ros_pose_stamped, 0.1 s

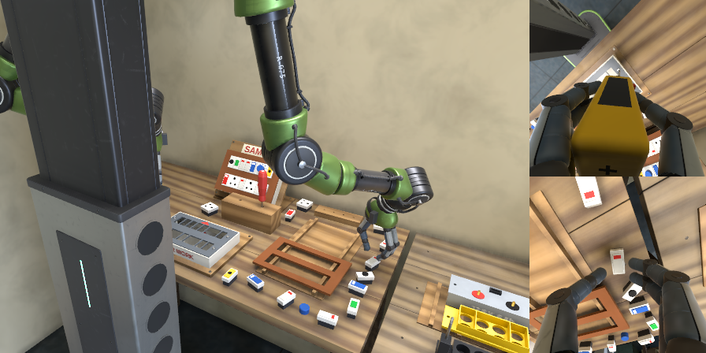R 401 -422 62, 0 0 -100, -34 -94 0, 31, tips 0 -24 145, 12 23 146, -12 23 146. L 187 172 208, -2 -1 -100, 71 71 -2, 35, tips 0 24 143, 12 -28 146, -12 -28 146. Base. Camera -527 -574 676, 80 44 -41, 49 -87 3
right_pose: {position: {x: 0.4007, y: -0.4217, z: 0.0622}, orientation: {x: -0.985, y: 0.174, z: 0.002, w: 0.000}}
right_gripper: {position: 0.0305}
right_thumb: {thumb_x: 0.0000, thumb_y: -0.0244, thumb_z: 0.1455}
right_index: {index_x: 0.0115, index_y: 0.0230, index_z: 0.1463}
right_middle: {middle_x: -0.0115, middle_y: 0.0234, middle_z: 0.1464}
left_pose: {position: {x: 0.1868, y: 0.1720, z: 0.2083}, orientation: {x: -0.383, y: -0.924, z: 0.008, w: 0.006}}
left_gripper: {position: 0.0351}
left_thumb: {thumb_x: 0.0000, thumb_y: 0.0245, thumb_z: 0.1432}
left_index: {index_x: 0.0115, index_y: -0.0278, index_z: 0.1463}
left_middle: {middle_x: -0.0115, middle_y: -0.0276, middle_z: 0.1463}
base: {forward: 0.0000, left: 0.0000, turn_left: 0.000}

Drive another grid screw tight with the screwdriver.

right_pose: {position: {x: 0.4005, y: -0.4216, z: 0.0623}, orientation: {x: -0.985, y: 0.174, z: 0.002, w: 0.000}}
right_gripper: {position: 0.0310}
right_thumb: {thumb_x: 0.0000, thumb_y: -0.0248, thumb_z: 0.1454}
right_index: {index_x: 0.0115, index_y: 0.0233, index_z: 0.1461}
right_middle: {middle_x: -0.0115, middle_y: 0.0235, middle_z: 0.1464}
left_pose: {position: {x: 0.1877, y: 0.1716, z: 0.2021}, orientation: {x: -0.383, y: -0.923, z: 0.021, w: 0.004}}
left_gripper: {position: 0.0200}
left_thumb: {thumb_x: 0.0000, thumb_y: -0.0095, thumb_z: 0.1262}
left_index: {index_x: 0.0115, index_y: 0.0035, index_z: 0.1342}
left_middle: {middle_x: -0.0115, middle_y: 0.0036, middle_z: 0.1348}
base: {forward: 0.0002, left: 0.0000, turn_left: 0.000}
